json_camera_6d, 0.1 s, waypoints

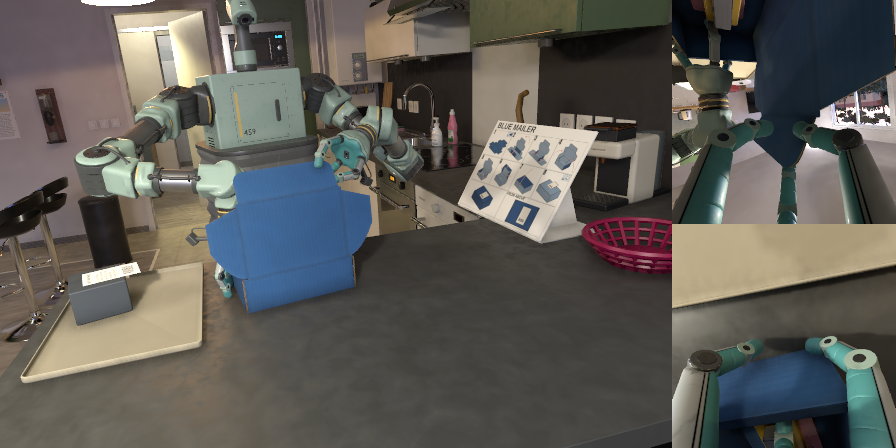R -222 140 1068, 3 97 24, 43 -23 87, 53, tips 0 -35 147, 32 17 147, -28 16 145. L -25 -103 1008, -54 60 -59, 84 40 -36, 33, tips 0 20 146, 20 -11 146, -29 -9 148. Base. Camera 451, -9 -95 -30
{"right": {"position": [-0.222, 0.140, 1.068], "rotation": [-0.904, -0.076, 0.420, 0.425, -0.233, 0.875], "gripper": 0.053, "thumb": [0.000, -0.035, 0.147], "index": [0.032, 0.017, 0.147], "middle": [-0.028, 0.016, 0.145]}, "left": {"position": [-0.025, -0.103, 1.008], "rotation": [-0.023, 0.693, 0.720, 0.841, 0.403, -0.360], "gripper": 0.033, "thumb": [0.000, 0.020, 0.146], "index": [0.020, -0.011, 0.146], "middle": [-0.029, -0.009, 0.148]}, "base": [0.000, 0.000, 0.000]}

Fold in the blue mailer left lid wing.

{"right": {"position": [-0.223, 0.148, 1.072], "rotation": [-0.904, -0.095, 0.416, 0.427, -0.226, 0.876], "gripper": 0.058, "thumb": [0.000, -0.035, 0.147], "index": [0.027, 0.020, 0.147], "middle": [-0.037, 0.022, 0.150]}, "left": {"position": [-0.025, -0.092, 1.016], "rotation": [0.113, 0.868, 0.483, 0.847, 0.169, -0.503], "gripper": 0.018, "thumb": [0.000, 0.025, 0.147], "index": [0.020, -0.012, 0.146], "middle": [-0.006, -0.011, 0.141]}, "base": [0.000, 0.000, 0.001]}
